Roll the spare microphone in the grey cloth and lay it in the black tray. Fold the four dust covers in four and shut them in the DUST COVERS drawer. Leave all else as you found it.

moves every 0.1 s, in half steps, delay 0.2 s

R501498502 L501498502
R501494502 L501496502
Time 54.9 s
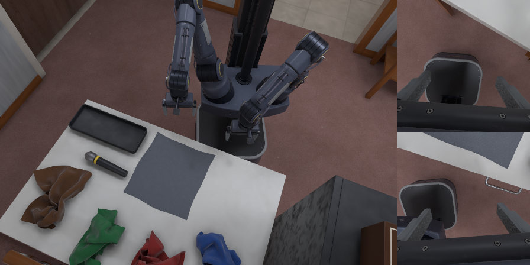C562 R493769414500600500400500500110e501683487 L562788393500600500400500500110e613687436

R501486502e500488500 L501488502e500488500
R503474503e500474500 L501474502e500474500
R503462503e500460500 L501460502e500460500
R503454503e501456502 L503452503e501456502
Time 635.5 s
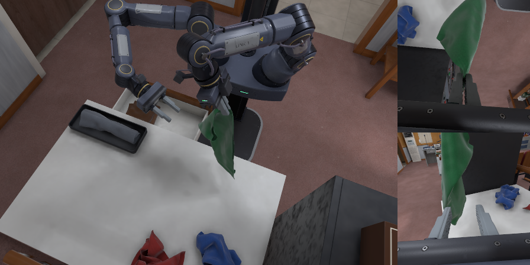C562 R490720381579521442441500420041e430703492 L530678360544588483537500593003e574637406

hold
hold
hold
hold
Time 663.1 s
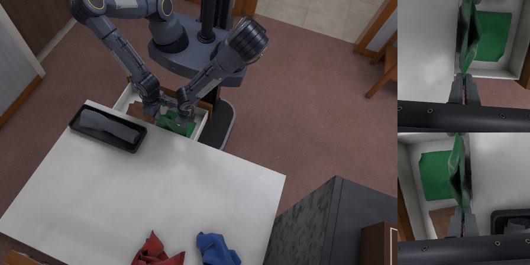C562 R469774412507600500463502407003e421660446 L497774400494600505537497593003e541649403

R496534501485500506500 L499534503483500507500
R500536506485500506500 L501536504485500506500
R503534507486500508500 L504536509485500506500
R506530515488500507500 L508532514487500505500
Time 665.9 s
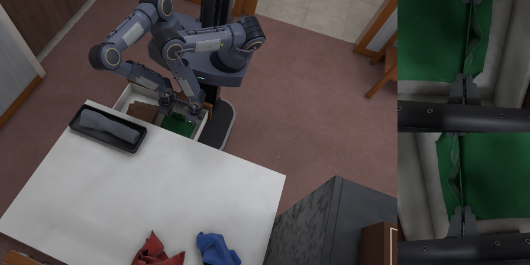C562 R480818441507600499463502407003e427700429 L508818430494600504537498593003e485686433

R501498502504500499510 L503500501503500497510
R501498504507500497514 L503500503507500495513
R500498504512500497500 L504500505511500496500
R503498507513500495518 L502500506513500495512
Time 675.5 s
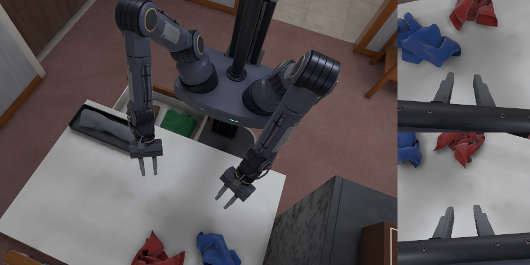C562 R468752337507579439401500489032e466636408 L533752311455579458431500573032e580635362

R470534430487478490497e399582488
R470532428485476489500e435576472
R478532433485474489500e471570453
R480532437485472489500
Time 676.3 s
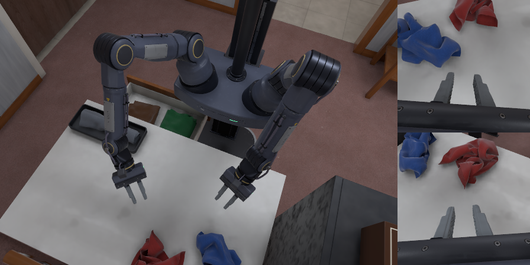C562 R459765313537566435410509458029e447664395 L532752311455579458431500573032e580635363

R513528450496492495497
R520528453496492495497
R528526457498492494497
R534524461498492494500
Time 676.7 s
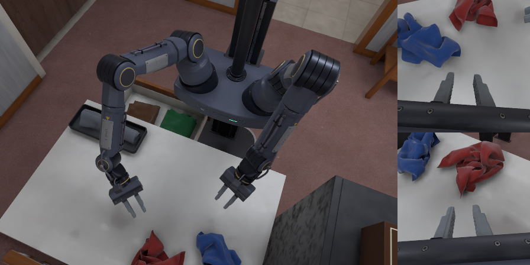C562 R460772302545562436414512451029e449675386 L533752311455579458431500573032e580635363

R534518467496492495500
R521510483
hold
R501498502
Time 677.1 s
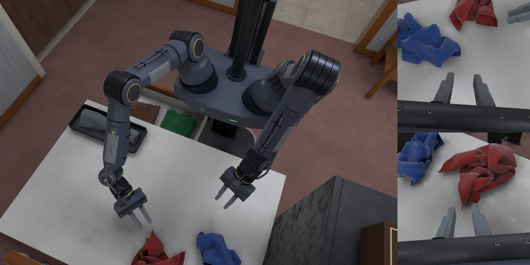C562 R467777295551559438417514446026e452683381 L533752311455579458431500573032e580635363

hold
R504500499
R510508492
R518516485
R519520482
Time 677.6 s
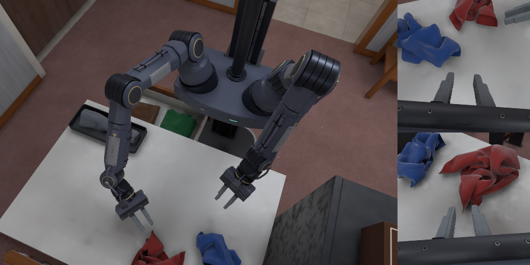C562 R467777294551559437417514446026e453684381 L533752311455579458431500573032e580635363

R521520481500500500497
R518520480
R517518483
R510510492
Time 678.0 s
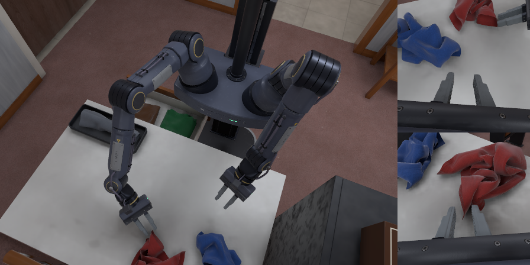C562 R471781290551559438417514445026e456690378 L533752311455579458431500573032e580635363

hold
hold
hold
hold
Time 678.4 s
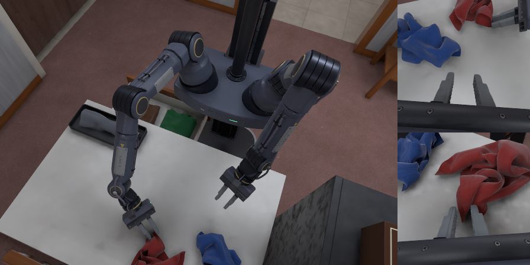C562 R472783288551559438417514446023e457691377 L533752311455579458431500573032e580635363

R501498502500500500477
hold
hold
hold
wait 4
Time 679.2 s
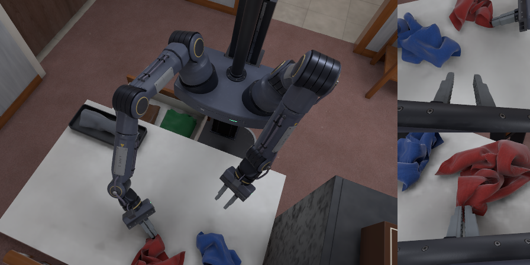C562 R472783288551559438417514446002e457691377 L533752311455579458431500573032e580635363

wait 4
R498478505497506503500 L509492505498504501500
R495458510493514509500e479448523 L518486508497506503500
R494442513489518511500e470438533 L524482512497508503500
R498444516491516510500e471446535 L522482513497508503500
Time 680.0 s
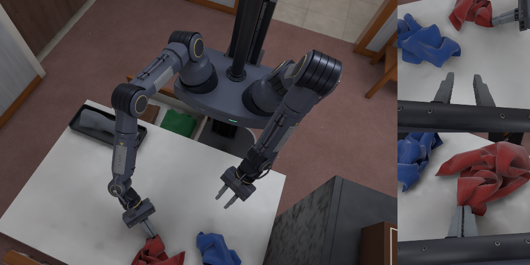C562 R472780289546559434414511449002e455686379 L534751312454578458433500574032e583634363

R498444518491516510500e465454542 L521482511498510501500
R497444520493516509500 L519482510499510503500
R499442524496520506500 L519482510498510505500
R501442525501520504500e487450537 L518482512496512506500
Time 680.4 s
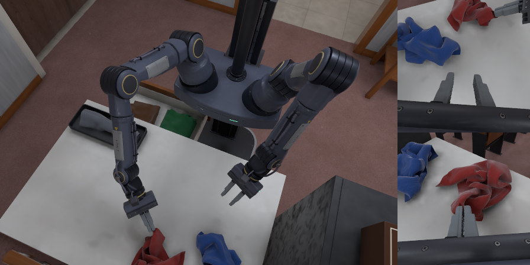C562 R471769292534558426409502459002e447676388 L538747314450577460438500578032e593633364

R504444533505522502500e526426518 L518480512496514506500
R506442536504524500500e565406502 L519478510497514508500
R506442538504524500500e577406504 L521478509497514508500
R505440539505524502500e580412512 L519480510497516508500
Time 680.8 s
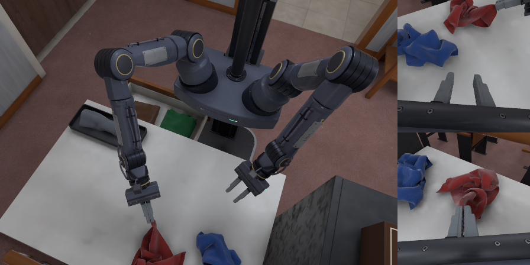C562 R471757298521560423403501474002e451661393 L542743315443574463445500584032e605633365

R503440540505526502500e580418518 L513478512494516507500e539502511
R503440540504526500500e580426524 L511480513496514506500e529500512
R505438539504526500500e583432530 L510480513496514506500
R506438536504524500500e580438533 L508482514497514508500
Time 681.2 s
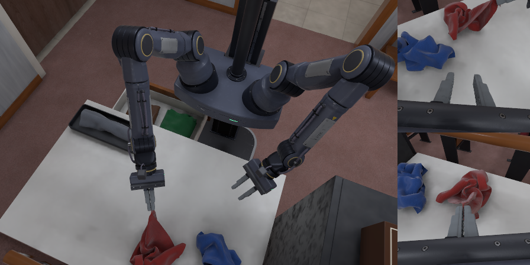C562 R472745306507562422400501491002e467644397 L545739317436570467454500589032e614633367

R506440532509522501500e573446538 L506484515497514508500
R508442531513520501500e568450542 L504484516498514505503
R510442531518518502500e565458545 L504484516500514504500
R510442531518518502500e565462545 L501484514500514504500
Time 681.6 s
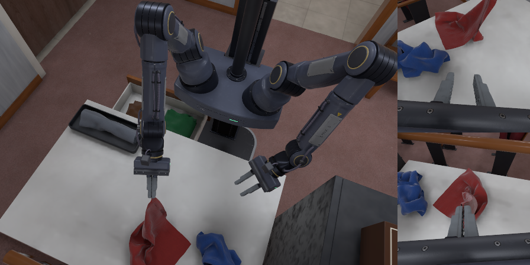C562 R474733313495567426400500507002e482632405 L547736320430566473464500593032e615632370

R509438529519518503500e563468546 L503486514498514505500
R512440530518518502500 L503484514498514505504
R511440528518516502500 L503484514498514505500
R510440526516518502500 L501486514500514504500
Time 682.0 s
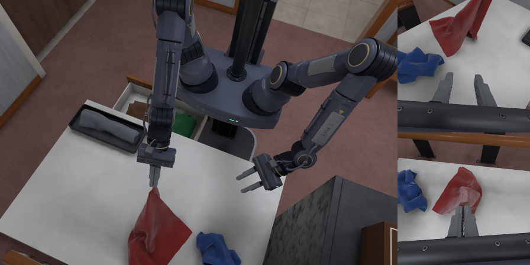C562 R476721319486576436402497519002e494625415 L547733322425563479473500596036e616631372

R510440526516518502500 L501488514500514504500
R512442525518518502500 L501488514498514505500
R509446524518516502500 L503490514498514505503
R509446522518518502500 L503492512500514504500
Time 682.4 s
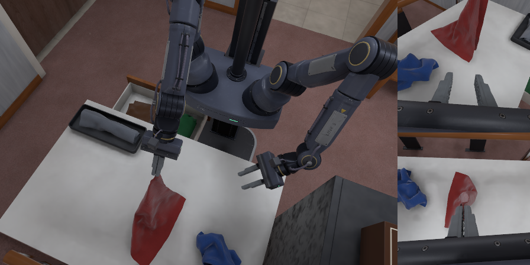C562 R478709324478582448405494530002e502622422 L548731325421560487483500599036e616631372

R509446522517520500500 L503492512499512503500
R511446523519522495500 L501492513499508503500
R509450524520524490500 L498494511499506503500
R511450522519524488500 L498494511500508500500
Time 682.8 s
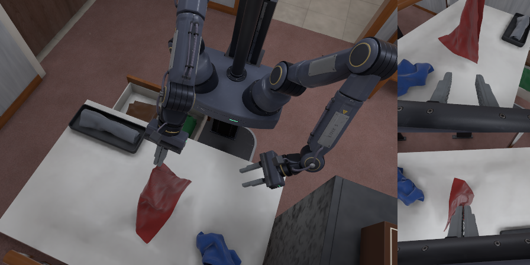C562 R481698329473589462410490542002e506621425 L548729327419558493491500600039e617631372

R512452521520524490500 L496494512500508500500
R512452521518522491500 L496492512501508502500
R512452521518522491500 L496494512501506502500
R514452520519524488500 L495496510500506500500
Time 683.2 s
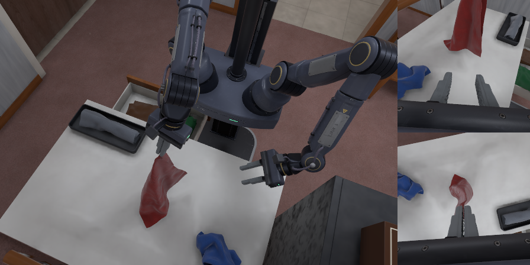C562 R483688332475594479417490555002e507622422 L548728329418558497496500600039e617631372

R514454520519524488500 L494496511498506501500
R512454521520524490500 L494496511499508503500
R514454518520524490500 L494496513501508502500
R515454516520524490500 L494496511501508502500
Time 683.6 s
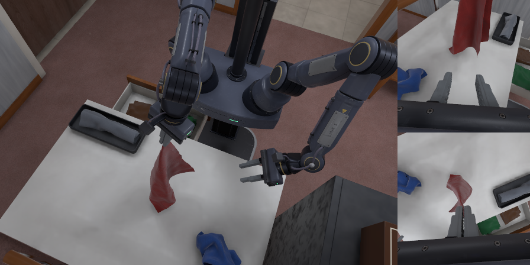C562 R486679336480598495426488566002e508624417 L547728331418557501501500600039e617631372

R515456516517524489500 L492496512501506502500
R513460516517522489500 L491496510498506501500
R509472512512514493500 L493498509
R502488506 L496498506500502500500
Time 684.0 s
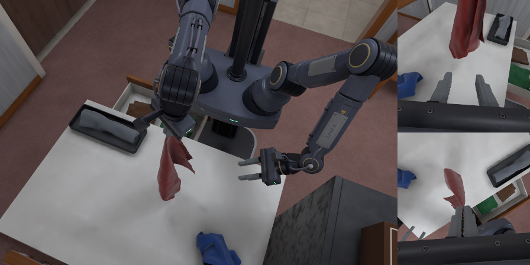C562 R489670339488599510437484576002e507628409 L546727332417556505506500600039e616632372

hold
hold
hold
hold
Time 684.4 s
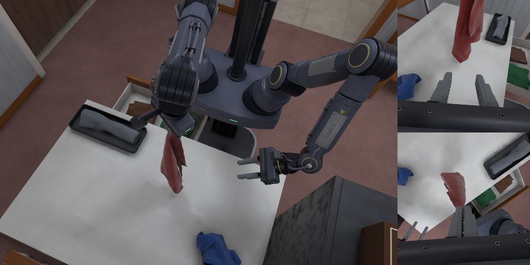C562 R490668339489598514439483577002e507629407 L545727333417556505506500600039e616632371

R499498503500502500500
hold
R497498503
hold
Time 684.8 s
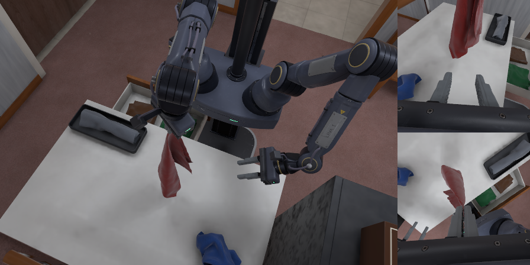C562 R490668339489598514439483577002e507629407 L545727333417556505506500600039e616632371

hold
hold
hold
hold
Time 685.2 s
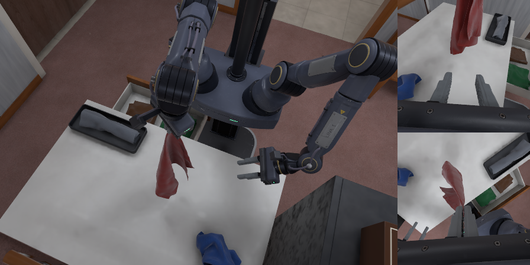C562 R490668339489598514439483577002e507629407 L545727333417556505506500600039e616632371

hold
hold
hold
hold
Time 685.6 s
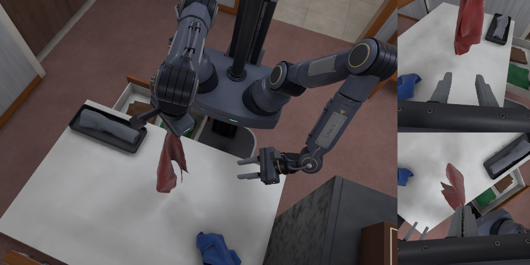C562 R490668339489598514439483577002e507629407 L545727333417556505506500600039e616632371

hold
hold
hold
hold
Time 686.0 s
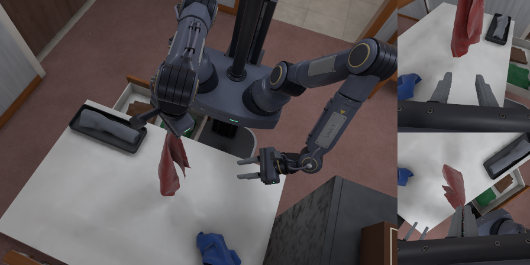C562 R490668339489598514439483577002e507629407 L545727333417556505506500600039e616632371

hold
hold
hold
hold
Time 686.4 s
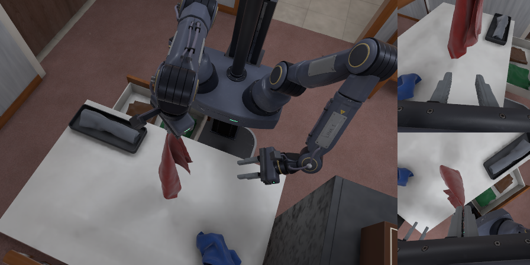C562 R490668339489598514439483577002e507629407 L545727333417556505506500600039e616632371

hold
hold
hold
hold
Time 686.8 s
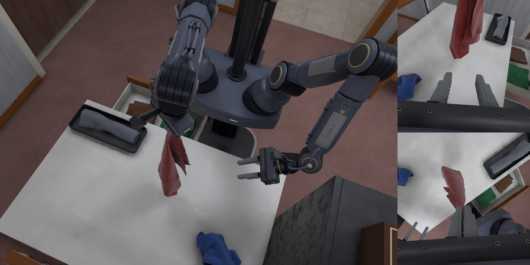C562 R490668339489598514439483577002e507629407 L545727333417556505506500600039e616632371

hold
hold
hold
hold
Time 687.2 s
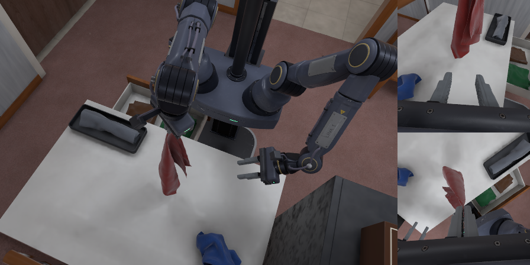C562 R490668339489598514439483577002e507629407 L545727333417556505506500600039e616632371

hold
hold
hold
hold
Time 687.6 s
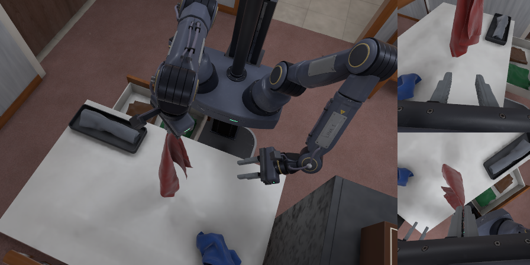C562 R490668339489598514439483577002e507629407 L545727333417556505506500600039e616632371

hold
hold
hold
hold
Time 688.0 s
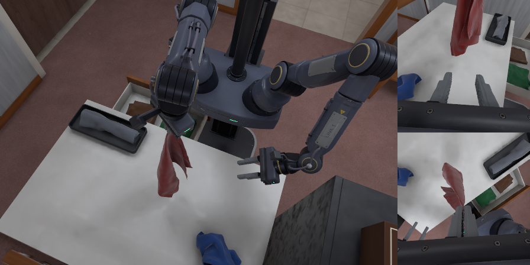C562 R490668339489598514439483577002e507629407 L545727333417556505506500600039e616632371

hold
hold
hold
hold
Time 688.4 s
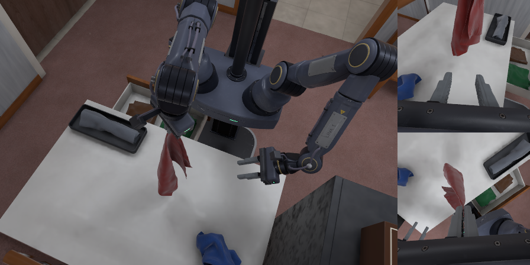C562 R490668339489598514439483577002e507629407 L545727333417556505506500600039e616632371

hold
hold
hold
hold
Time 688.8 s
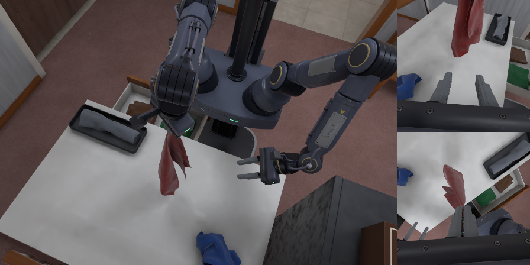C562 R490668339489598514439483577002e507629407 L545727333417556505506500600039e616632371

hold
hold
hold
hold
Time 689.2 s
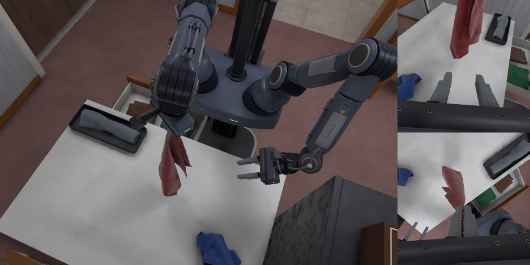C562 R490668339489598514439483577002e507629407 L545727333417556505506500600039e616632371

hold
hold
hold
hold
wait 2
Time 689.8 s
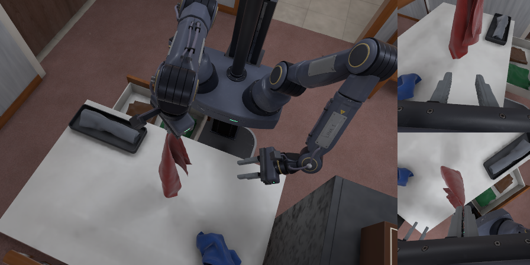C562 R490668339489598514439483577002e507629407 L545727333417556505506500600039e616632371

hold
hold
hold
hold
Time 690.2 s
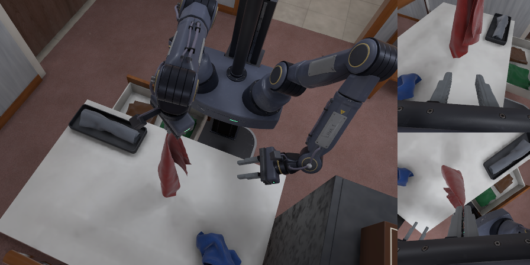C562 R490668339489598514439483577002e507629407 L545727333417556505506500600039e616632371

hold
hold
hold
hold
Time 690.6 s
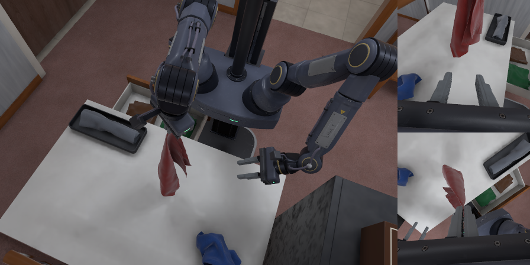C562 R490668339489598514439483577002e507629407 L545727333417556505506500600039e616632371

hold
hold
hold
hold
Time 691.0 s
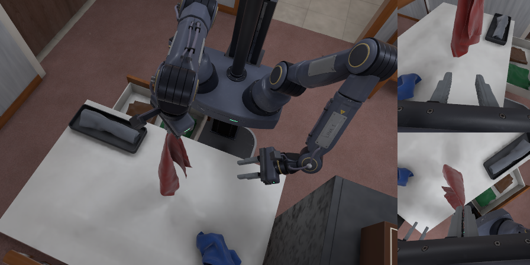C562 R490668339489598514439483577002e507629407 L545727333417556505506500600039e616632371

hold
hold
hold
hold
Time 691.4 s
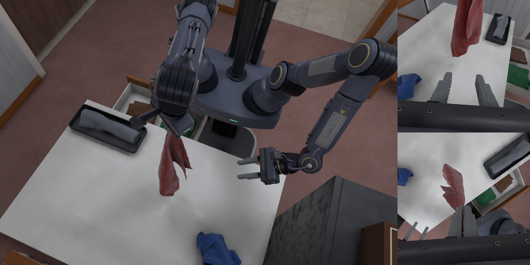C562 R490668339489598514439483577002e507629407 L545727333417556505506500600039e616632371

hold
hold
hold
hold
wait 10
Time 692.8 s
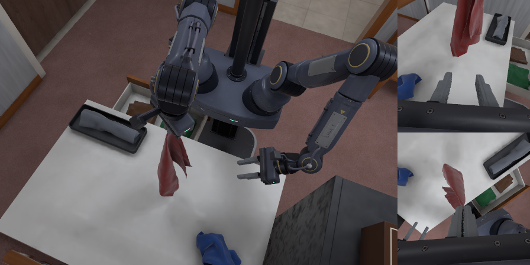C562 R490668339489598514439483577002e507629407 L545727333417556505506500600039e616632371

hold
hold
hold
hold
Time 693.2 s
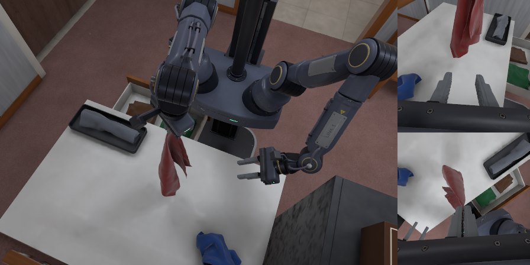C562 R490668339489598514439483577002e507629407 L545727333417556505506500600039e616632371

hold
hold
hold
R499498503500490500500 L493502503499502503500
R498498501499482498500 L484504504500502504497
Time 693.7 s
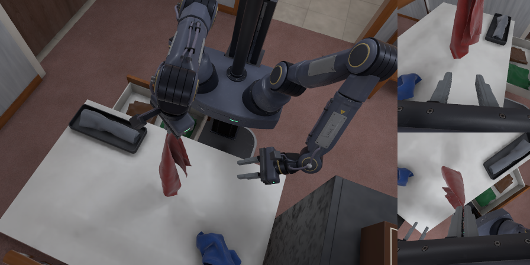C562 R490668339489598514439483577002e507629407 L545727333417556505506500600039e616632371

R497498499499476498500 L479506506500504506500
R496496500499476498500 L477504507500504506500
R498496501499476498500 L479504506500502506500
R498496501497478499500 L479504506500502506500
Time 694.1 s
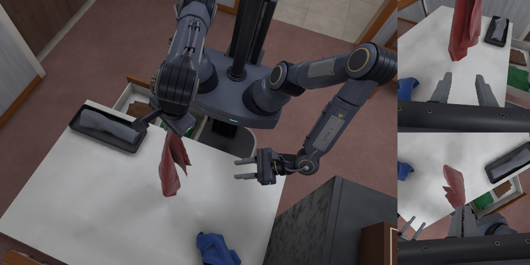C562 R489668338488599512428483567002e506629407 L542728333415553508509500600036e615634368

R496496501497476499500 L479506506500502506500
R497496499499476498500 L479506506500504506500
R497498499499476498500 L479506506502504506500
R497498499499476498500 L481504505502502506500
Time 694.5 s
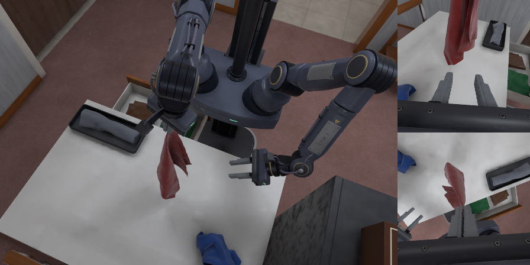C562 R489667338488599509418485555002e505628409 L537730334413549509511500599036e615636364

R498496501499476498500 L479504506500502506500
R498496501499476498500e502500499 L479504506500502506497
R497496499499476498500 L479506506500504506500
R497498499500476500500 L481506505
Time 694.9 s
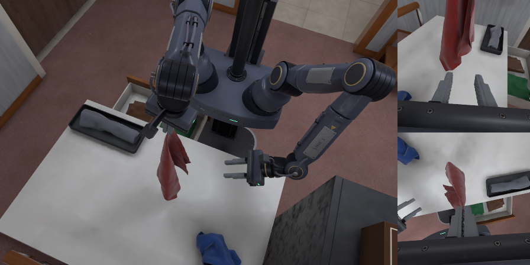C562 R489667337488599507409486540002e504628409 L533731335411545512513499599036e614639360

R497498499500476500500 L481506505500502504500
R498496501499476498500 L479504506500502506500
R498496501499476498500 L479504506500504506500
R498496501499476498500 L479506506500504506500
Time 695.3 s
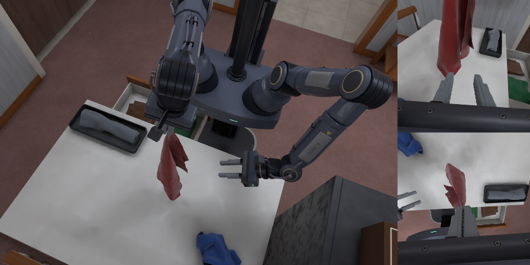C562 R488667336487599504404487524002e504627410 L529732336410541513515500599033e613642356

R497498499499476498500 L479506506500504506500
R497498499497478499500 L481504505500502506500
R498496501497476499500 L481504505500502506500
R501496502499476498500 L481504507500502506497
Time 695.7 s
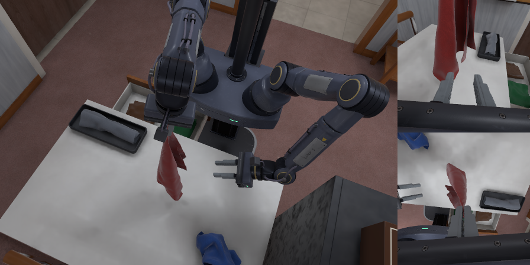C562 R488667335488599502401488508002e502627411 L525734336409537516517500599033e611645352

R500496500499476498500 L479506506500502506500
R497498499499476498500 L479506506500504506500
R497496499499476498500 L481506505502504506497e499522481
R498496501499478498500 L481504505502502506500
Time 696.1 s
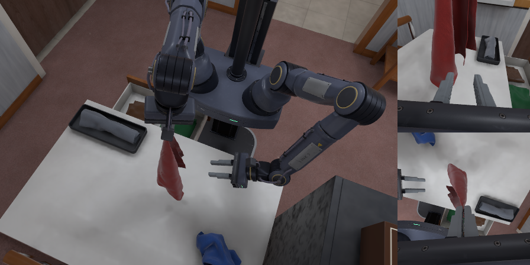C562 R488666335489599499401489491002e501626412 L521735337407533518519500598031e610649349

L489502504
R499498503500494500500
hold
hold
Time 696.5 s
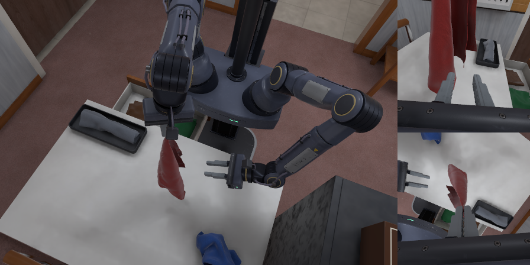C562 R488666335490599498402490481002e500626412 L518736338407531519520500598030e610652347

hold
hold
hold
hold
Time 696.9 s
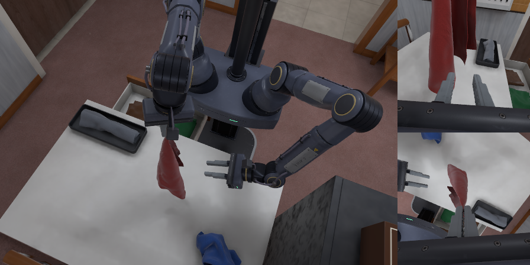C562 R488666334490599498403490480002e500626412 L518736338407531519520500598030e610652347

hold
R501498504
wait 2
R500500504
hold
